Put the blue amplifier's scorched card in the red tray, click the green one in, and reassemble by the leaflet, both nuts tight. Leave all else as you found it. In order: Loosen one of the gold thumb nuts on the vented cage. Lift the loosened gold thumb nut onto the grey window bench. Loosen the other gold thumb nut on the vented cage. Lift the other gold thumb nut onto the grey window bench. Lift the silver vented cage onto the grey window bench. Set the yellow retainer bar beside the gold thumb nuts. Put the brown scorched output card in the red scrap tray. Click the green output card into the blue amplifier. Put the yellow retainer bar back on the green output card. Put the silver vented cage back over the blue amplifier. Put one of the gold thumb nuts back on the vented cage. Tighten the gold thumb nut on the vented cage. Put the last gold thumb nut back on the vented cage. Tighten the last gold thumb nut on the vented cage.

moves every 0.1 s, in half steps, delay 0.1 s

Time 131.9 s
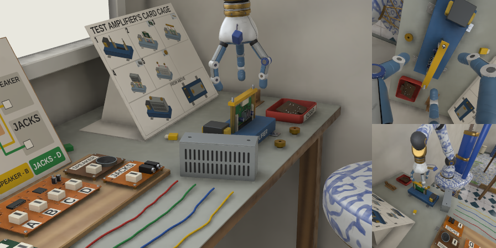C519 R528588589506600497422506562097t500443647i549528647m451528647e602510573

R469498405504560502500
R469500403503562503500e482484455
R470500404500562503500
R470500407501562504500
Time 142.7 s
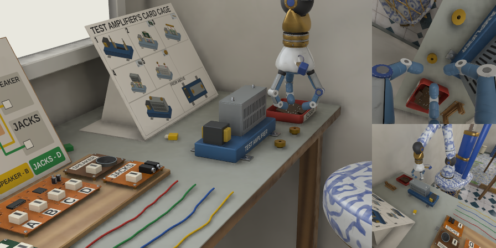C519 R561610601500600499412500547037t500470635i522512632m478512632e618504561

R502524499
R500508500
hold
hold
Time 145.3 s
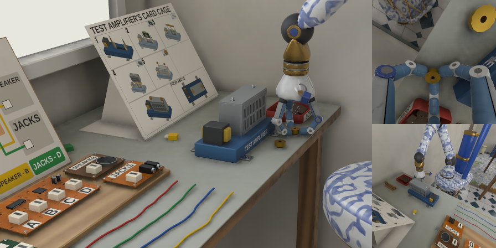C519 R561625600500600500409500541022t500478633i515509633m485509633e617509572

R500452500m507496496
R500434500500498500500i495497498m506496497e512480456
R500418500499492498500t500505498e511478448
R500414500499480498500t500506497i494497497m506495496e511480448
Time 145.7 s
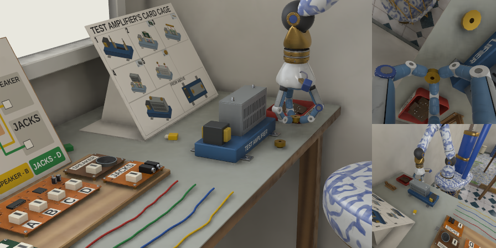C519 R561616600500600500409500541020t500479632i514508632m486508632e618506566

R498426501499446498500i493496496m507495495e521492472
R496446501499414498500t500506496i492496495m508494494e536506508
R493456504499398498500
R490458503499392498500
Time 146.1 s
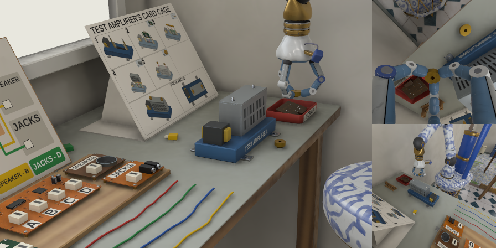C519 R561601600500600500400500506019t500480632i514508632m486508632e622504560

R485460505500392500500t500506497i493495495
R482462507500394500500
R474470509499396498500
R467478510499396498500
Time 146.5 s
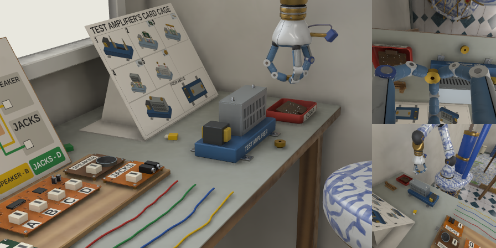C519 R558592601500600500425500434019t500480632i514508632m486508632e631510570

R459488511499394498500
R461494513500394500500
R459500514500396500500
R458500512500396500500e473554563
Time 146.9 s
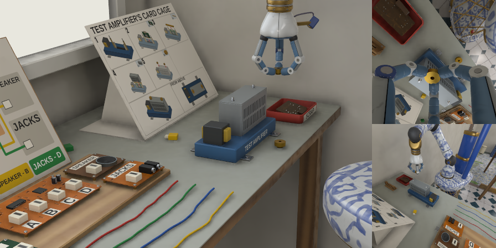C519 R550589604501600499492499400019t500480632i514508632m486508632e629519585

R458500512500394500500e467554560
R459500514501396502500m507494495e465550551
R462500511501404502500e466542540
R468500509500420500500e471536530
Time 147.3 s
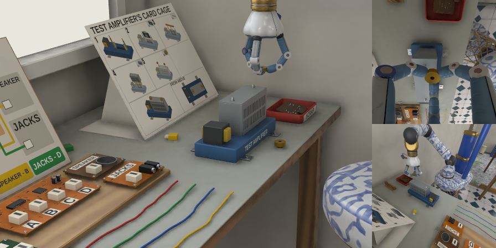C519 R542589607501600499563499422019t500480632i514508632m486508632e622530597

R481500506500450500500
hold
Rt500505497i495496497m505494496
Rt500504498i496497498m504495497
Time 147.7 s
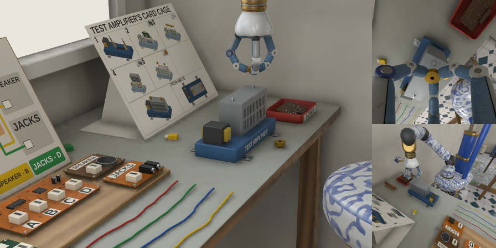C519 R537589608501600499587499452019t500480632i514508632m486508632e618535602

R500502500
R502510499
R504520499i496497497
R504522499
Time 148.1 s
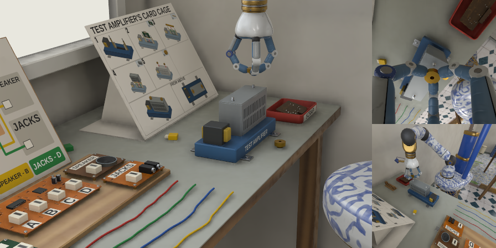C519 R537590608501600499587499451020t500479632i514508632m486507632e618535602

R503520500
R500516500
R500514500
hold
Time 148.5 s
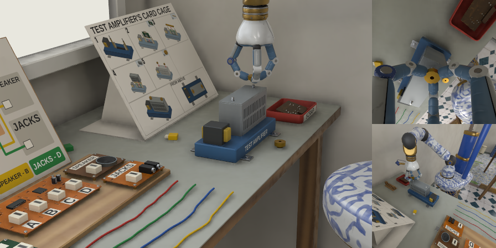C519 R538594608501600499587499451020t500479632i514508632m486507632e619536602

hold
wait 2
R500502500t500506497
R502504499
R502506499
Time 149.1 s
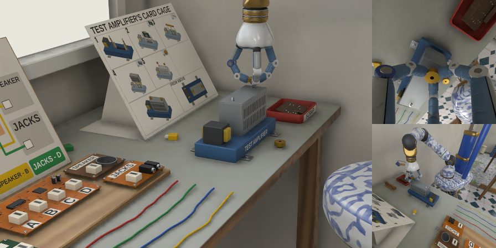C519 R538595608500600499587499451020t500479632i514508632m486507632e619537603

R501506502
R500508500
R500506500
hold
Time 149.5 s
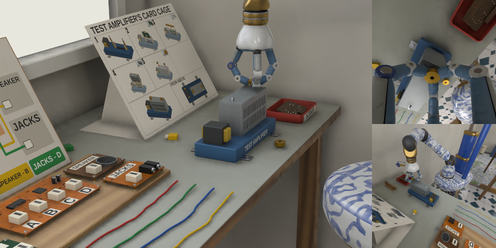C519 R538597608501600499587499451020t500479632i514508632m486507632e620537603

Rt500506497i496496497m505495497
Rt500507496i495495496m506495496
Ri494495496m507494495
R500502500500508500500t500508496i493494495m508493495
R502502499500522500500m508493494
R502502499500552500500t500508496i492494495
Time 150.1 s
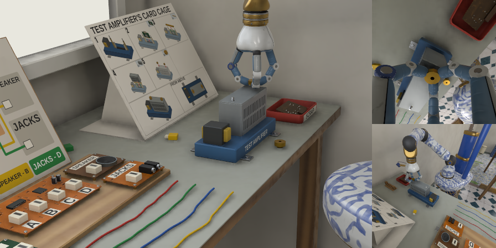C519 R538597608500600499585499448019t500480632i514508632m486507632e620537603

R499500498500590500500e497470479
R499500498500616500500
R497500500500622500500
R497500500500622500500
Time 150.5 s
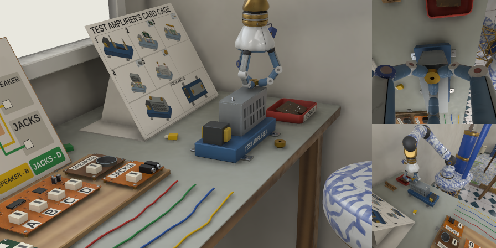C519 R538597607500600500535499406019t500480632i514507632m486507632e619531598

R496500501500624500500e486458462
R497500503500624500500
R497500503501622502500
R497500503501622502500e479466460
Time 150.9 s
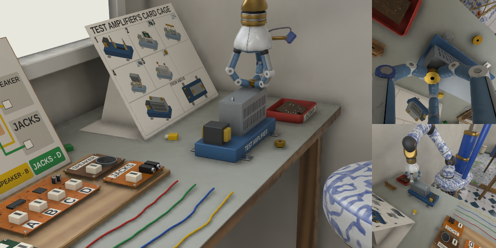C519 R537597607501600499450500414019t500480632i514507632m486507632e616522590

R497500505500624500500
R498500507500622500500
R500500506501624502500
R500500506501622502500e480478467
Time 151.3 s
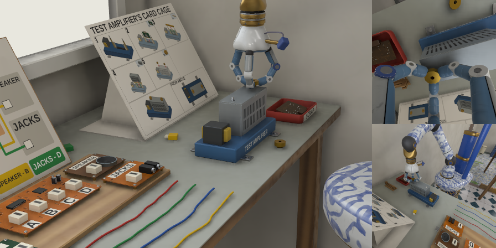C519 R537597608501600500401501485019t500480632i515507632m487507632e611515581

R501500507500624500500
R501500507500622500500
R502500506501622502500i491495494m506493495
R504500505501624502500e485488473
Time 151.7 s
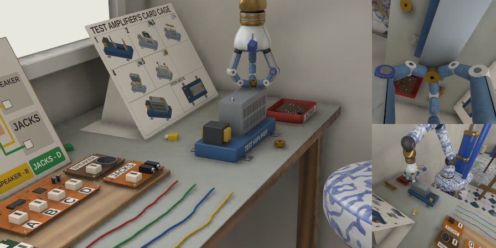C519 R537597609501600500426501568019t500479632i515507632m487507632e606510574

R505500506501622502500
R505500506500622500500
R505498503501624502500
R505500503501622502500
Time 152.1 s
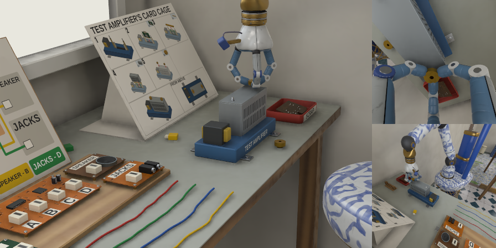C519 R537597609500600500495500600019t500478632i515506632m487506632e603508569

R506500500500622500500t500510495i492496495m506493496e490494485
R504500502500622500500
R506498500500624500500
R504498499502624499500
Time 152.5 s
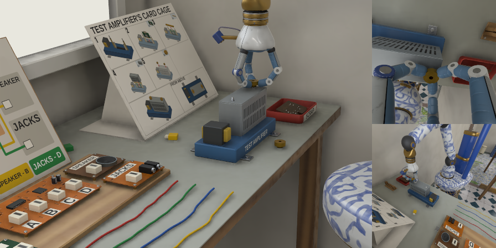C519 R538597609500600500581500558019t500478632i513507631m485505633e600506564

R503500500502624499500
R503500500500596500500t500510494i495495495m508494494
R501500502500550500500
hold
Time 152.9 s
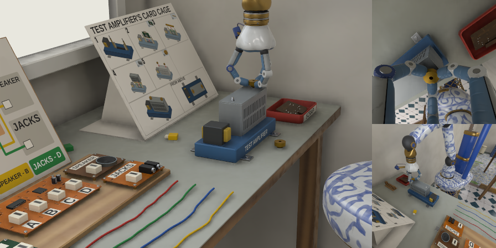C519 R538597608500600499599500486019t500478632i512507631m484505633e598505561

hold
hold
R498500501500496500500t500505497i498497498m505497497
R496500501500492500500t500500501i499500500m501500500
R496500501500484500500t500499500i501500500m499500500e505502509
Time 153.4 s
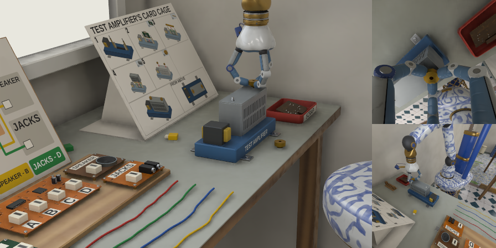C519 R538597608500600500599500484019t500479632i513507632m484506633e597505561

R497500500500470500500t500498500i501500500m499500500
R498500501500432500500t500497499i502500499m498500499
R498502501499396498500t500497499i503500499m498501499
R498502501499378498500t500496500i507503499m495505499
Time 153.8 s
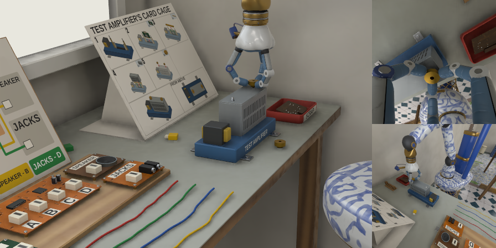C519 R538597608500600500600500509024t500477632i515509632m482507633e598505562

R500500500500376500500t500499500i507503500m495506499e514504517
R500498500500376500500t500501501i505503501m497505500
R500500500499376498500i502501501m500502500
R497500500499376498500
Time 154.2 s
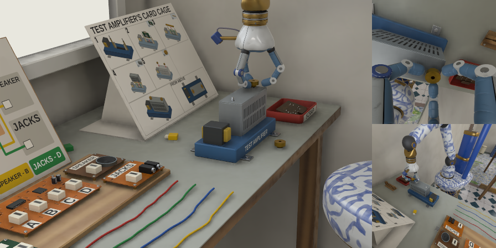C519 R538597609500600500556500583034t500474632i521512632m478512632e601506565

R498500501500376500500e517508523
R500500500500378500500
R500500500499378498500
R499500498499376498500e518514530
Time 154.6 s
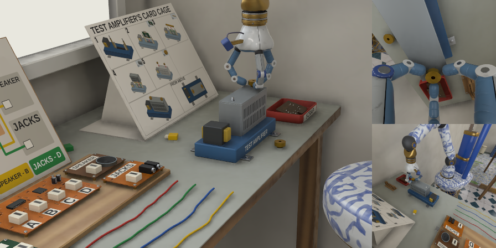C519 R537597609500600500471500596033t500475633i521512632m479512632e604508569

R499500498499376498500
R500500500499378498500
R499500498499378498500e523520536
R499500498500376500500
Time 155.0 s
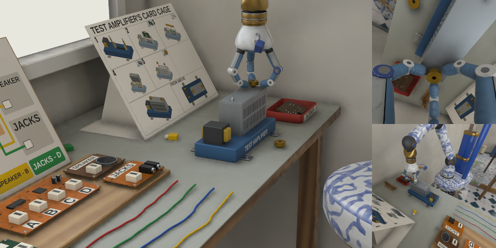C519 R537597608501600500407501537033t500475633i521512632m479512632e608511575

R502500499500378500500
R500500497499378498500e524530543
R500500500499376498500
R500500500499376498500
